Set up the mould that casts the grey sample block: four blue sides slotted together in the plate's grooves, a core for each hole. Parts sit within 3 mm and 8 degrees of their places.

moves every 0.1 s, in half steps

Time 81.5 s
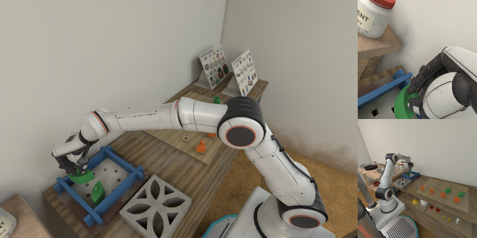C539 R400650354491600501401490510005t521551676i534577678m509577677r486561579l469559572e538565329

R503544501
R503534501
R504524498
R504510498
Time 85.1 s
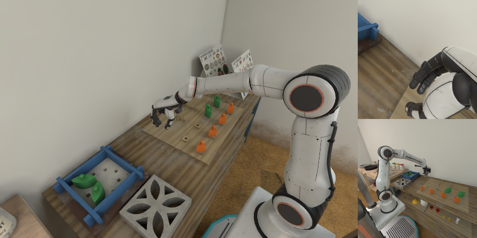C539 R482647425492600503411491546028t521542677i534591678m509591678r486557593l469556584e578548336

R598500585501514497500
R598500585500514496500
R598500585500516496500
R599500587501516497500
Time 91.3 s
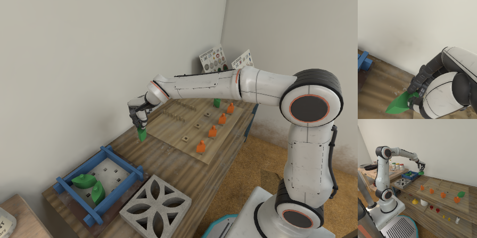C539 R453635405496600506431492572004t522553677i534578678m509579679r486560580l469559572e569548329

R403498416499502503500
R403496416
R403496416501500502500
R407500421
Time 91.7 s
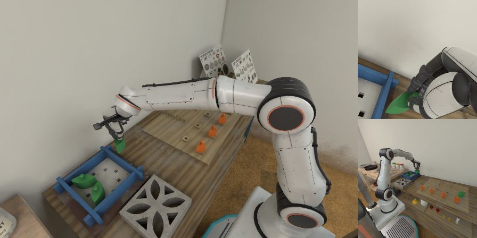C539 R430635387496600506432492573004t522553677i534578678m509579679r486560580l469559572e556553328

R412504426
R429510440
R453518460
R478516479
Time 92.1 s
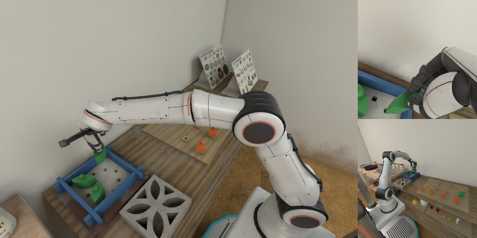C539 R414638374496600507432492573004t522553677i534578678m509579679r486560580l469559572e544560326

R495506494
hold
hold
hold
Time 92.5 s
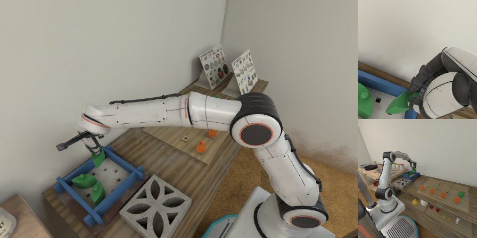C539 R413639373495600506432492573004t522553677i534578678m509579679r486560580l469559572e543560325

hold
hold
R503496503
Rt499513496m499492496r499501499
hold
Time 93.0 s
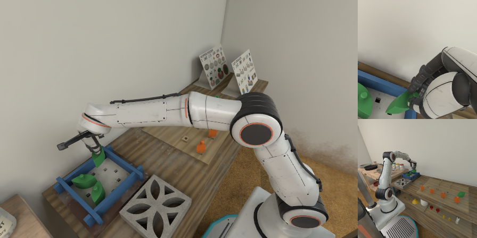C539 R413639373495600506432492573004t522553677i534578678m509579679r486561580l469559572e543560326

R504498500
hold
hold
R504514498501490502500
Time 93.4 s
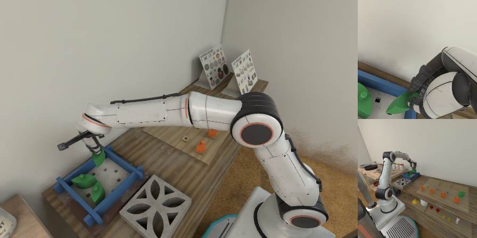C539 R413639373494600507431491572004t521553677i534577678m508579678r485561579l469559572e543560326

R505534498501478502500
R506548499500482500500
R504550500
R504552498
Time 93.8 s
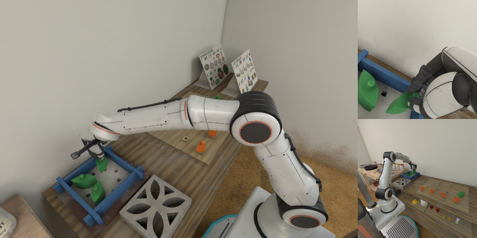C539 R414650373494600506424492565004t521553677i534577678m508579678r485561579l469559572e544560327

R504546498
R504538498
R502526499
R503512501
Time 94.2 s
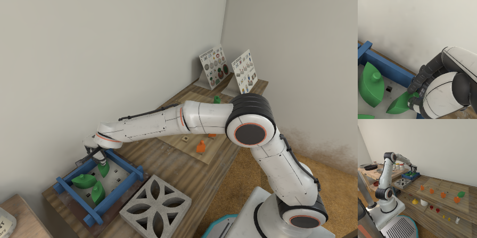C539 R414658373494600506424491565004t521553677i534577678m508579678r485561579l469559572e541562327

R503502501
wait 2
Rt499507498i499497499m500496498
Rt500501500i500499500m500499500
Rt500499500i500501500m500501500
Rt500498500i500502500m500502500
Rt500498500i500502500m500502500
Rt500497500i500503500m500503500
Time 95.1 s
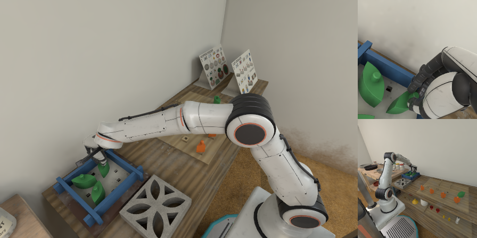C539 R414658373494600506424491565008t522551677i534580678m508581679r485561579l469559572e541562327

Rt500491500i500509500m500509500r500499502l500499502
Rt500487500i500512500m500511499r500497509l501497507
Rt499486500i500509500m500508500r500499507l501498505
Rt499489500m501502500r500499504l502496505
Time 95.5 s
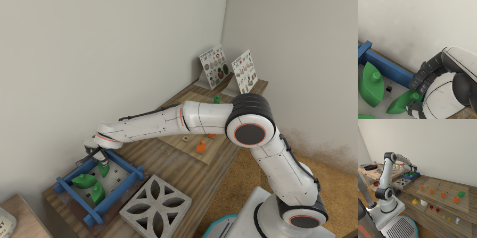C539 R414658373494600506424491565028t521542676i534591678m508592678r486558586l469557578e541562327

Rr500500503l501498504
Rl501498504
R503486501t501503501r500500503
R504462500t501506501r500500503l500500502
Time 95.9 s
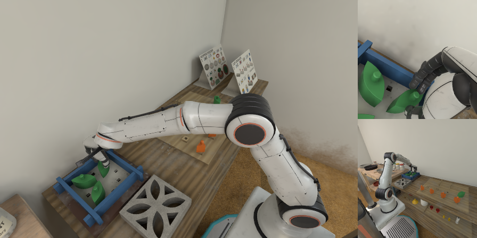C539 R414658373494600506424492565034t521536676i534592678m509591678r486558590l470554582e542562327

R519446513t501506500r500500503l500501502
R548448542
R574462567500504500500r500499502l501501501
R590480582500506500500
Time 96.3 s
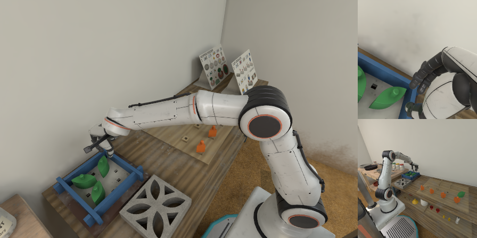C539 R423648381494600507425491566028t522542676i534592678m509591678r486558593l470555584e550556328

R595494584499508498500
R596500586499512498500
R596498586499512498500
R595498584499512498500
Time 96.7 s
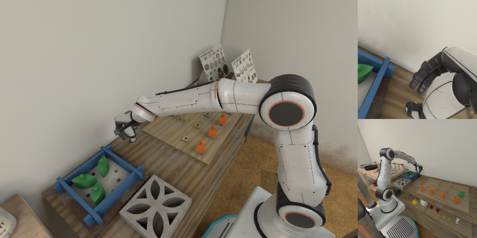C539 R443648400494600506430491571028t522542676i534592678m509591678r486557593l470555584e562551331

R596498586499512498500
R596498586499512498500
R595498584502512499500
R595498584502512499500
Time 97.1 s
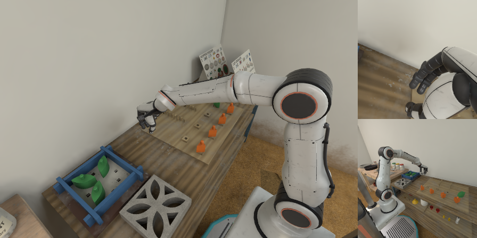C539 R464648418495600506437492577028t522542676i534592678m509591678r486557593l470555584e570549333

R596498586501512497500
R595498584499512498500
R595498584499512498500
R595498584501512497500
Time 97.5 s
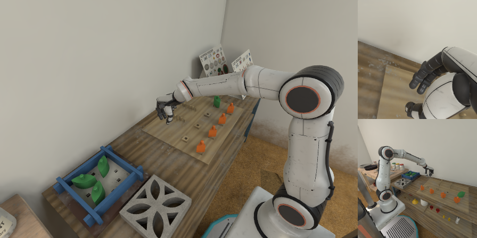C539 R485648437495600505444493582028t522542676i534592678m509591678r486557593l470555584e575548336

R593498585502512499500
R593496585502512499500
R595498584501512497500
R594500583501512497500
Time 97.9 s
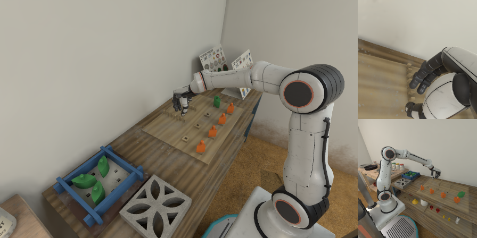C539 R506648456496600506451493587028t522542676i534592678m509591678r486557593l470555584e578549342

R595498584502512499500
R593496585502512499500
R593498585502512499500
R594498583502514499500
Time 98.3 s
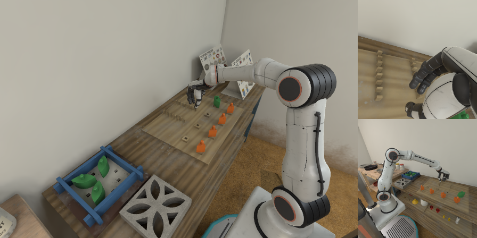C539 R527647475497600505459494591028t522542676i534592678m509591678r486557593l470555584e581552351

R594498583504514498500
R595496584503512497500
R593498585501512497500
R591498584502510499500
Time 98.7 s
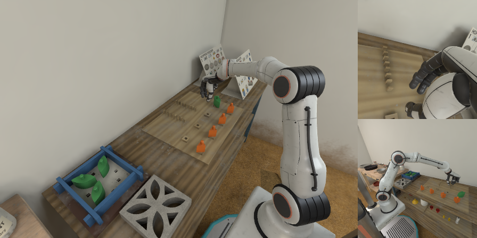C539 R548647494498600505468494594028t522542676i534592678m509591678r486557593l470555584e585558362

R590500582504508498500
R587504577504506498500
R572512562502504499500
R548524542
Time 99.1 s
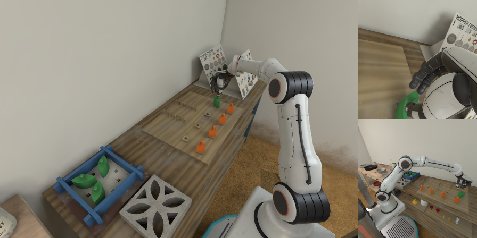C539 R567649511499600505472495596028t522542676i534592678m509591678r486557593l470555584e590567375

R523524522504502500500
R508510507
R501498497
R498496496
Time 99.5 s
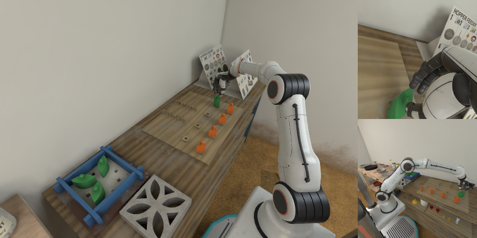C539 R571653514499600507472493596028t522542676i534592678m509591678r486557593l470555584e591570377

hold
hold
hold
R498496495
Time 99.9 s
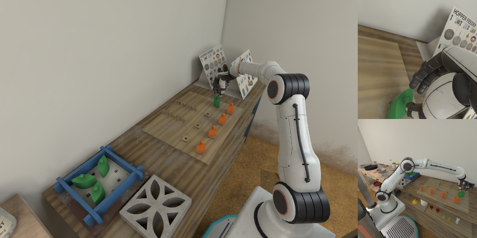C539 R571653514499600507472493596028t522542676i534592678m509591678r486557593l470555584e591570377

R495496494
hold
R500498496
hold
hold
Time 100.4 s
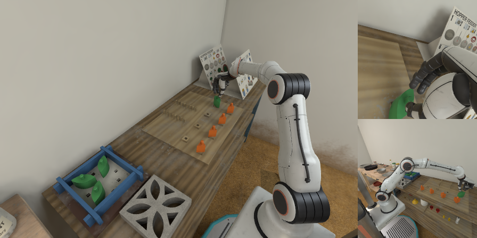C539 R570653514499600507472493596028t522542676i534592678m509591678r486557593l470555584e590569377

R501510497t500504500i500494500m500494500
R501522497
R501528497i500494500m500494500
R501522497500500500500t499504500i500494499m500494499
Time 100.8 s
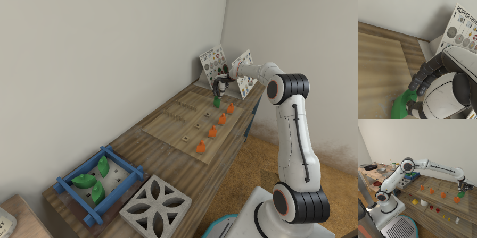C539 R570657514499600507472493596019t522545676i534586678m509585678r486557593l470555584e590570378

R501512497i500494500m500494500
R501502497t500504500i500495500m500494500
Rt500504500i500495500m499500500
Rt500504500i500494499
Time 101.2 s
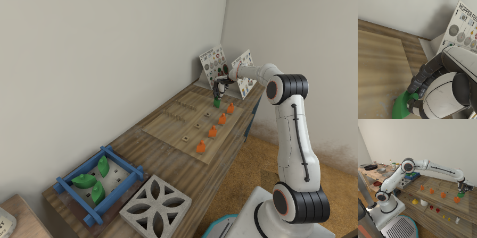C539 R570659514499600507472493596009t521549677i534579678m509580678r486557593l470555584e590571378

Rt500499500i500494500
Rt500502499i499499499m500498499
Rt501507498i499498499m500495499r500500498l500500499
Rt501511497m500495498r500500496l501500496
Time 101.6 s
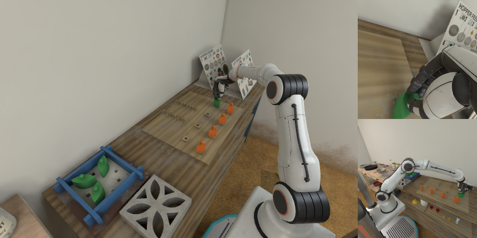C539 R570659514499600507472493596007t521550676i534577678m509580678r486557593l470555584e590571378

Rt501508498m500497499r500500496
R501492497t501508498i499496498m500496498r500500496l501501496
R501470497t501507498r500500496l501501496
R498442495t501508498r500501496
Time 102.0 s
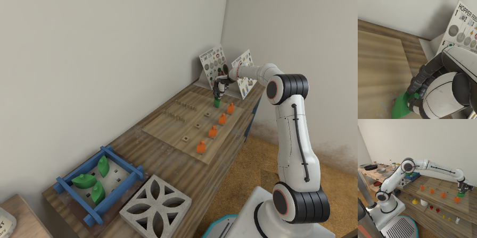C539 R570657514499600507472493596006t522551676i534577678m509579678r486557588l470556579e590570378

R489412485500498500500t501509498i499496499m500495499r500501496l500501497
R479400472500492500500t501510497i499495499m500494498r500501496l500501497
R456412445499484498500t501511496r500501496l500501497
R433438420497478499500i498494498r500501496l500501497
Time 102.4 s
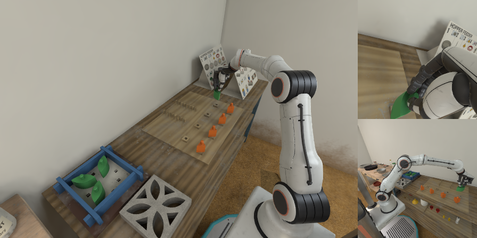C539 R565638508499600507467493594005t522552676i534577678m509579678r486558583l470558575e590563370

R417468404497472499500t500511497r499501497
R416488402497470499500r499502498l500501498
R413500399496468502500
R415500398496468502500
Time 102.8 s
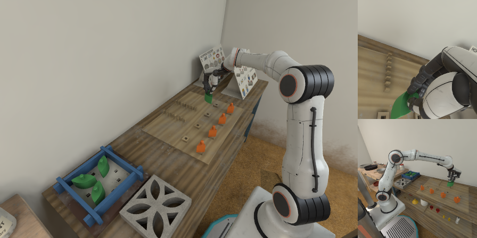C539 R546634487498600506447494584005t522552676i533577678m509579678r486560580l469559572e587554356

R415498400496468502500
R413498399496468502500
R415500398496468502500
R415500398496468502500
